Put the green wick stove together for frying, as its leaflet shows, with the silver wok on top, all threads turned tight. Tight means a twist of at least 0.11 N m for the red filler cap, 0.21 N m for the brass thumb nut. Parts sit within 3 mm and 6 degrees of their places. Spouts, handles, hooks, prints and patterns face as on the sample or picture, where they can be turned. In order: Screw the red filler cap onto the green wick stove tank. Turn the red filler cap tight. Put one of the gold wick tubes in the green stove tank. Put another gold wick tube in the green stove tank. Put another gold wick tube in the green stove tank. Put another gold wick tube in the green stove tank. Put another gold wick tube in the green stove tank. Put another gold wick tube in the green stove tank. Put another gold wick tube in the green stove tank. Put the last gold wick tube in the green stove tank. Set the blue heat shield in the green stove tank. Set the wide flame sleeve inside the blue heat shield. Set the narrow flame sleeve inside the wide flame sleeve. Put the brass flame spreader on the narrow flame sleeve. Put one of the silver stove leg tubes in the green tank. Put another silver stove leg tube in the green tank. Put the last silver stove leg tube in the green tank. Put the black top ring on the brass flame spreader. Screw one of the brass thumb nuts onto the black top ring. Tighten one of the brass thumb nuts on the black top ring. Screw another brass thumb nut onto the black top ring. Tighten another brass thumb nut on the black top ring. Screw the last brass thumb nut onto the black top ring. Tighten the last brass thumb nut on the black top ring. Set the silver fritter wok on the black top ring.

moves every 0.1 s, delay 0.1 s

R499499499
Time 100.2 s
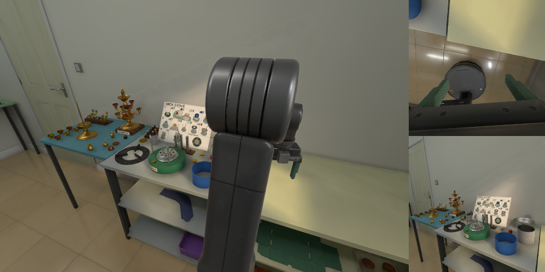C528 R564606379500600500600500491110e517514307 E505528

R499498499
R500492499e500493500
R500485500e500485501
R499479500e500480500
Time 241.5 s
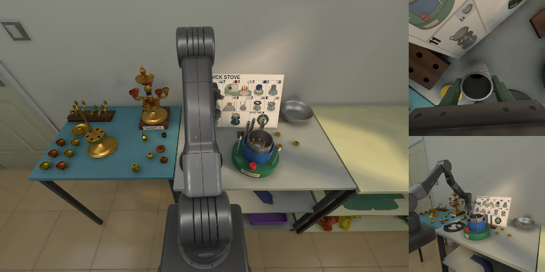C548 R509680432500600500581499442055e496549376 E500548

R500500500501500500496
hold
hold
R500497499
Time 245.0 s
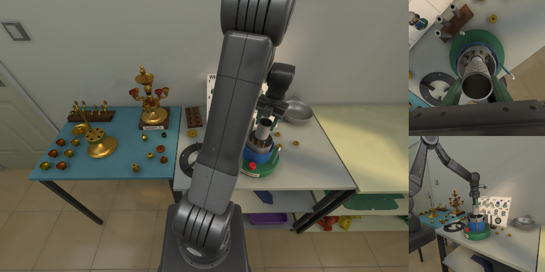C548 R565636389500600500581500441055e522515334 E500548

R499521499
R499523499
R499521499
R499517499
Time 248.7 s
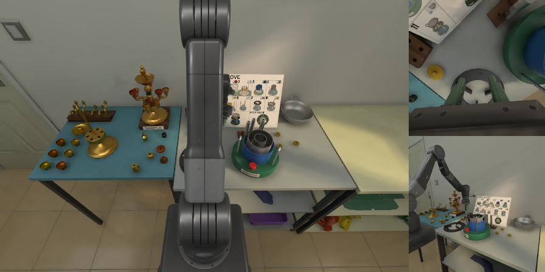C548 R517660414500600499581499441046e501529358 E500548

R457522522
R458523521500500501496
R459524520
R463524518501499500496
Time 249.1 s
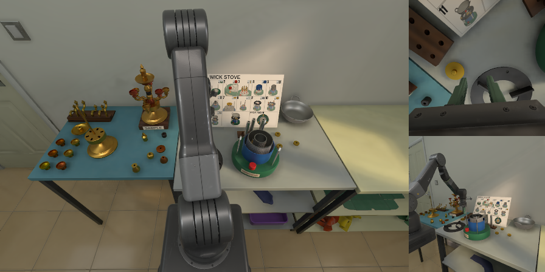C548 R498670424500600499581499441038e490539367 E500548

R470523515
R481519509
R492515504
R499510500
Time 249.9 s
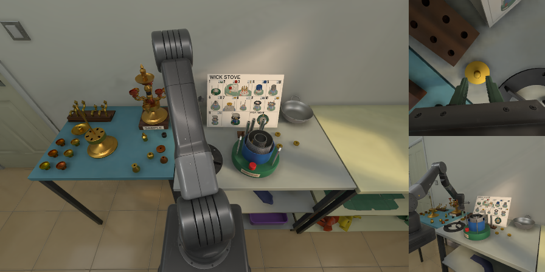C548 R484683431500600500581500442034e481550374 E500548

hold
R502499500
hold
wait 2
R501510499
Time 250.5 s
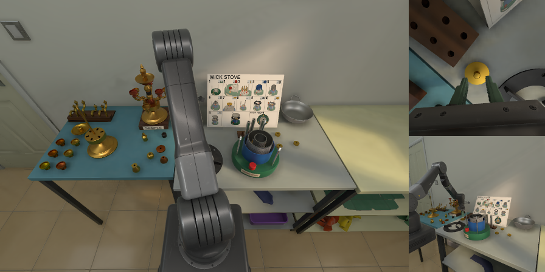C548 R485683431500600500581500442034e481550374 E500548

R501520499
R501520499
R500514499
R500507499
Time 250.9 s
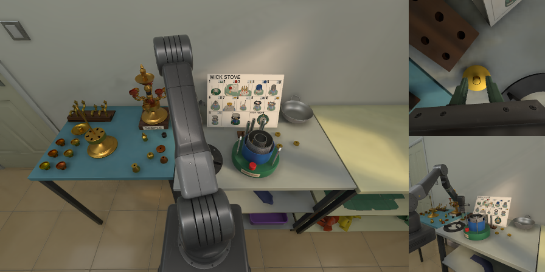C548 R485690431500600500581500442034e480555377 E500548

hold
hold
R500499499500500501494
hold
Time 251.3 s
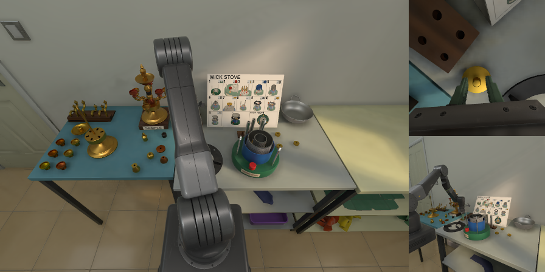C548 R485691431500600500581500442034e480556378 E500548

R501499499500500500494
hold
R500499499500500500494
hold
hold
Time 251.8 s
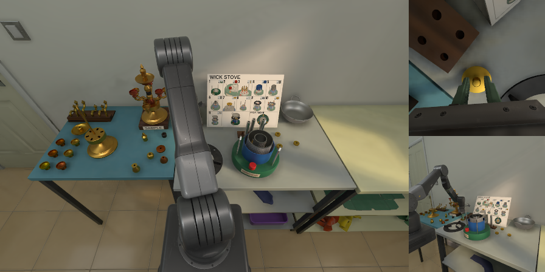C548 R485691431500600500581500442028e480556378 E500548

hold
R501499499500500500494
hold
R501499500500500500494
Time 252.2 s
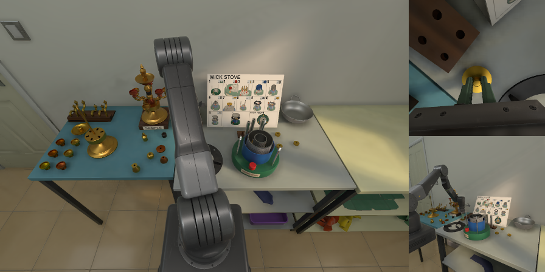C548 R485691431500600500581500442016e480556378 E500548

hold
R500499499500500500494
R500495499500500500504
R502490498
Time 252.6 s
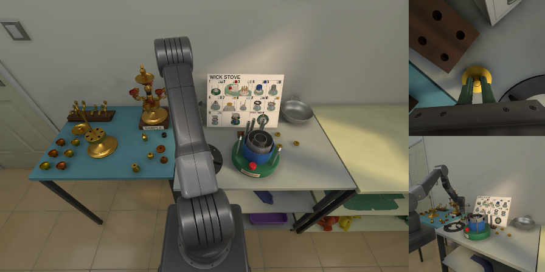C548 R485691431500600500581500442015e480556378 E500548

R509479494
R519470490
R529468485
R536471481500501500500
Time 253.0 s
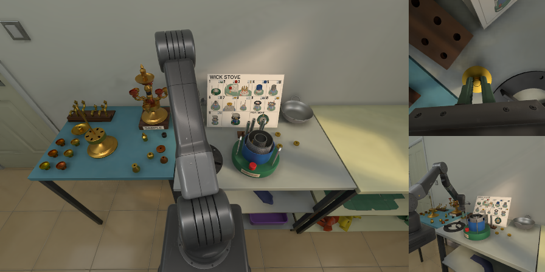C548 R489683429500600500581500442015e484549374 E500548

R540473479
R541474478
R540475478
R540475478
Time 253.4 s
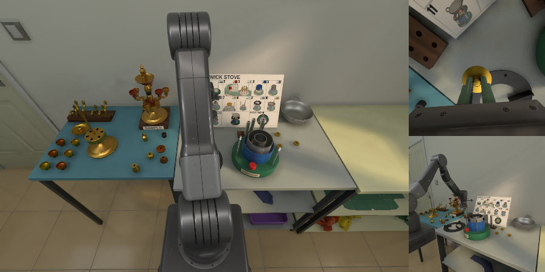C548 R505671420500600500581500441015e494538367 E500548

R540475478
R541475478
R541476478
R540476478
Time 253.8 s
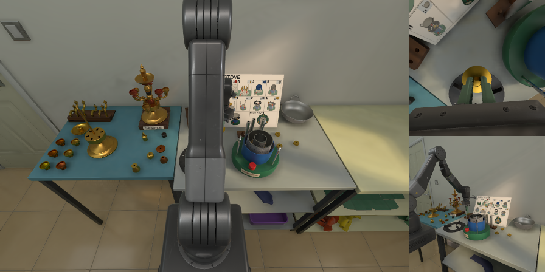C548 R523661411500600500581500441015e504528357 E500548

R540475479
R540475478
R540475478
R539475479
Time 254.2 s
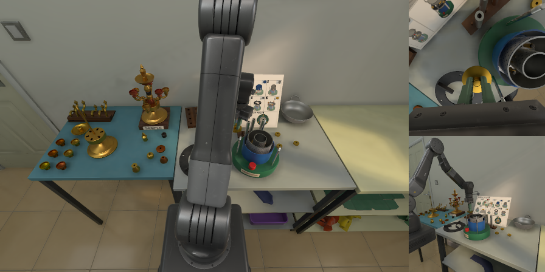C548 R541650402500600500581500441015e513521347 E500548

R539476479500501500500
R538478479
R534484481
R527492485
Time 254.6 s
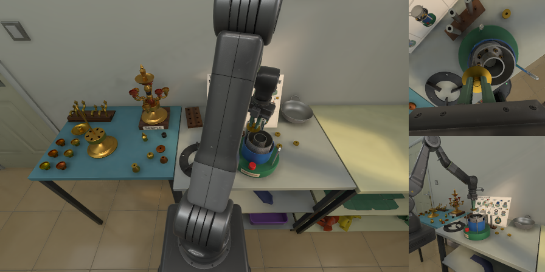C548 R558640393499600500580501441015e520517338 E500548

R515501491
R505507496
R500506499
hold
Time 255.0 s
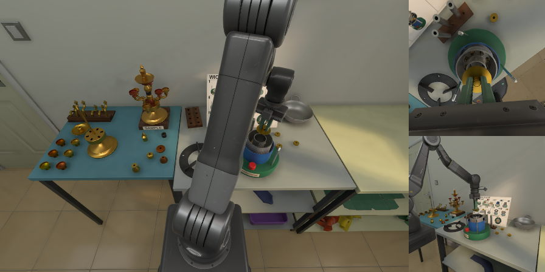C548 R566640389499600500580501441015e524517336 E500548

hold
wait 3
R498499499
R497499499
hold
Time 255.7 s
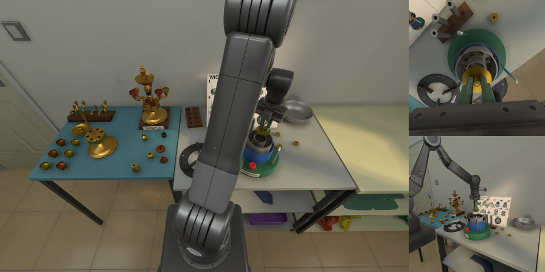C548 R565640389499600500580500441015e524517337 E500548

hold
hold
R500507499
R499515499
R499518499
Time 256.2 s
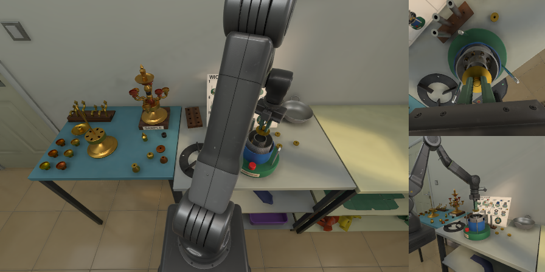C548 R565642389500600500580500441015e524518338 E500548

R499515499
R499512498
R499509499
R499507499
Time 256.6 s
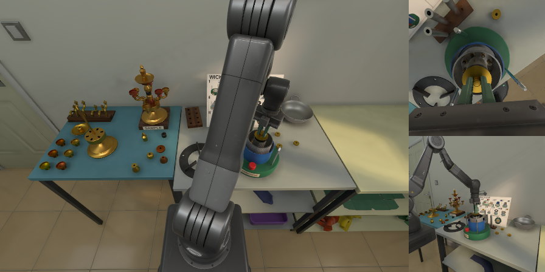C548 R565649389499600500580500441015e526521342 E500548

R499507499
R499505499
R500503499
hold
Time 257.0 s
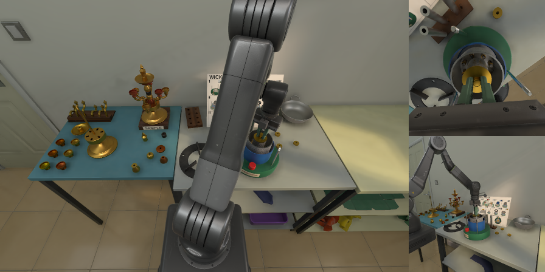C548 R565652389499600500580500440015e527522344 E500548

hold
hold
R499500499500500500511
hold
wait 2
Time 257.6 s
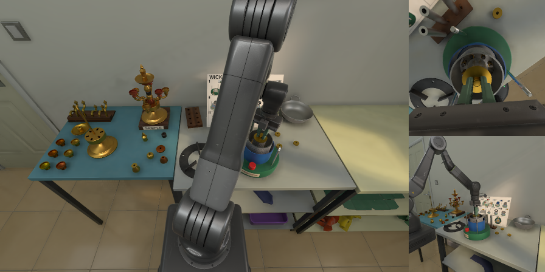C548 R565653389500600500580500441019e527522344 E500548

hold
hold
R499495499
R499489499
R498485507500500499510
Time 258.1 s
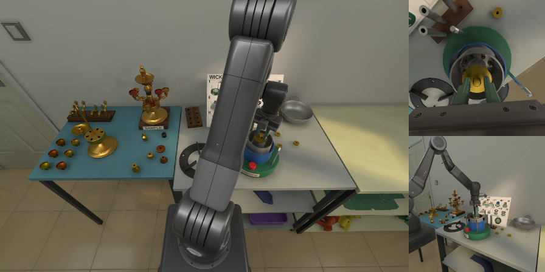C548 R565652389500600500580500441026e527522344 E500548

R496484521
R493491536
R492501546
R492509550500499500500
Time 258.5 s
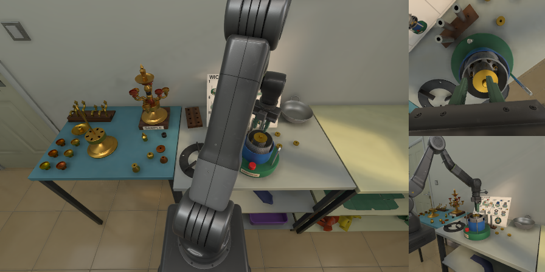C548 R564647398500600500580499440036e525522345 E500548

R492512550
R492514544
R494515535
R496515523
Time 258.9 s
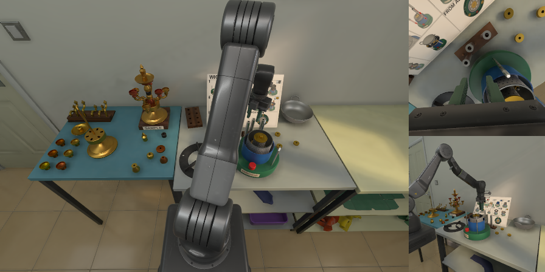C548 R561652419500600499581499441036e524533359 E500548

R498514510
R499509502
R499503499
hold
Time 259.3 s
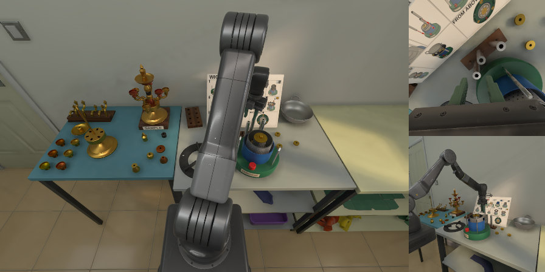C548 R560658425500600499581499441036e524539364 E500548

hold
hold
R499509499
R499519499
R499526499
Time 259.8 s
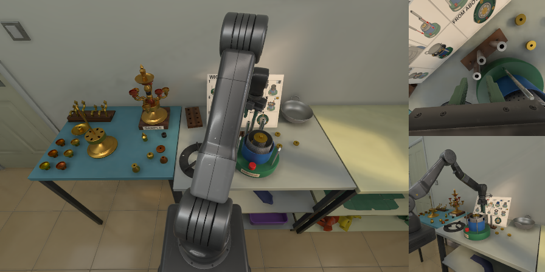C548 R560660425500600500581500441036e525539365 E500548

R500526499501499500500
R500521499
R499512499
R499505499
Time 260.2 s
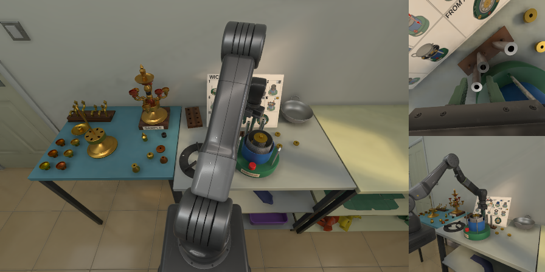C548 R560671425500600500581500442036e526545370 E500548

hold
hold
R499499499500500500464
hold
hold
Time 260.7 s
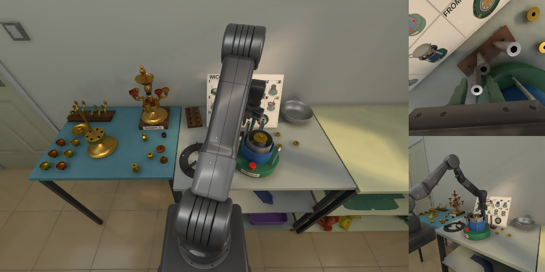C548 R560672425500600500581500442036e526546370 E500548

hold
hold
hold
R500497499
R500485499
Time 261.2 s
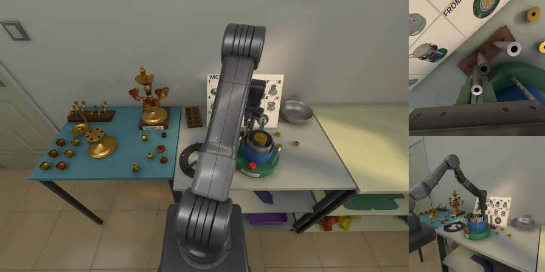C548 R559672425500600500581500442018e526546370 E500548

R500470499
R501460495
R502457490
R504455484
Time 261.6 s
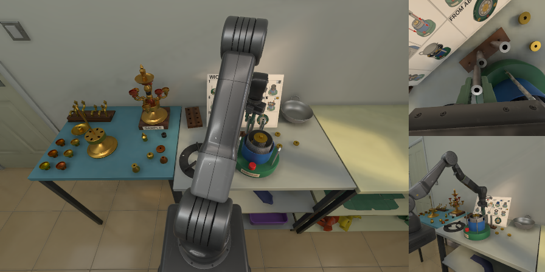C548 R560661424500600500581500442018e525540365 E500548

R506453480
R508454477
R509457474
R511461470500501500500
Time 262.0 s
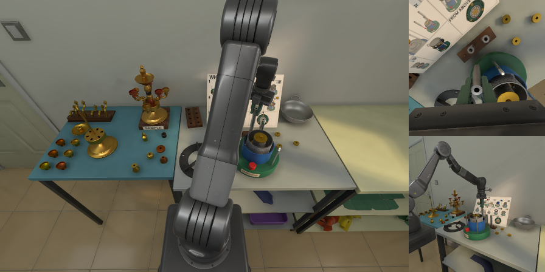C548 R563642417500600500581500442018e524528353 E500548

R513466464
R514472460
R515477457
R516481455499500500500
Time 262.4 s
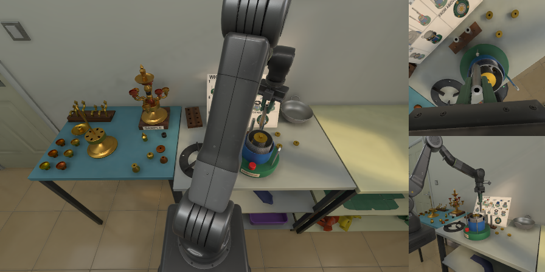C548 R568627402500600501581500441018e523518338 E500548

R516483454
R515485455
R515487456500501500500
R513492462
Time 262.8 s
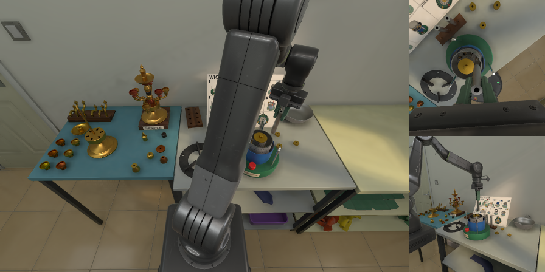C548 R576619383500600500581500441018e523511324 E500548

R510498470
R505505483
R501509494
hold
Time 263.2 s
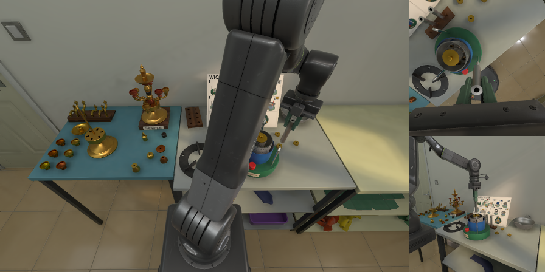C548 R580618370500600501580501440018e523509318 E500548

hold
R499499500
hold
hold
hold
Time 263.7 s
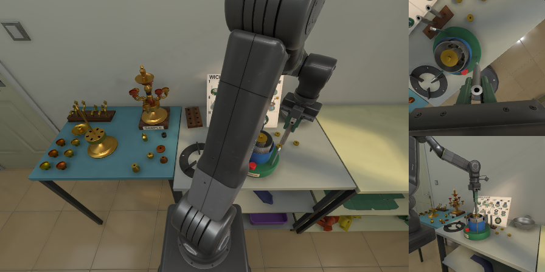C548 R580620370500600500580500440018e523510318 E500548

R499507498
R499514498500500499500
R499514499
R498510499
R499507499
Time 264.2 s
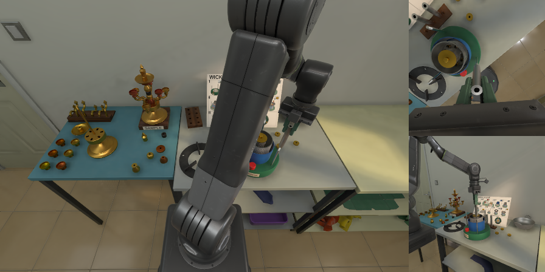C548 R580625369500600500580500440018e525510320 E500548

R499506499
hold
R499501499
hold
